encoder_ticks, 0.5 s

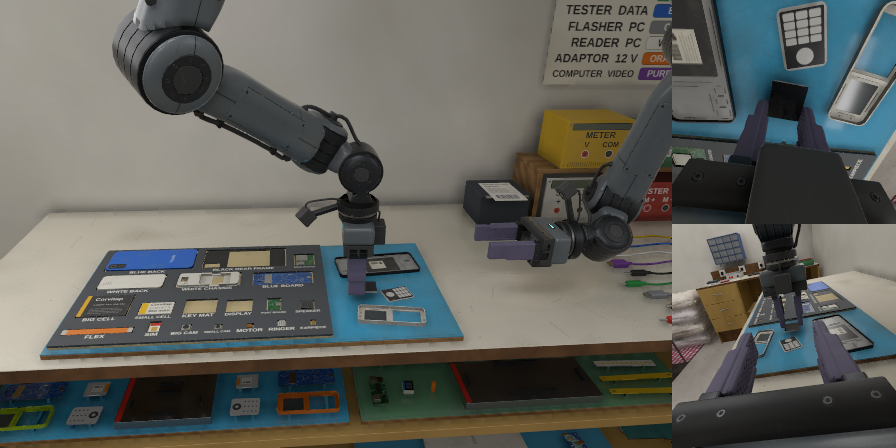R joints -15 28 -39 48 -58 65 136, 108 -142 107, 38 93 0, 93 -38 0, 59. L joints 15 24 -78 85 -38 -58 -4, 198 65 33, 0 -1 -100, -90 44 0, 33. Torso joints 693. Base. Camera -499 472 499, 81 -42 -40, -46 -89 1
1875,2371,1603,2599,1384,2784,3597,59,2215,2320,1159,3014,1611,1390,2006,33,693,0,0,2048

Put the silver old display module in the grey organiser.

1852,2366,1644,2634,1375,2745,3601,42,2132,2265,1282,3127,1426,1223,2130,31,693,0,0,2048
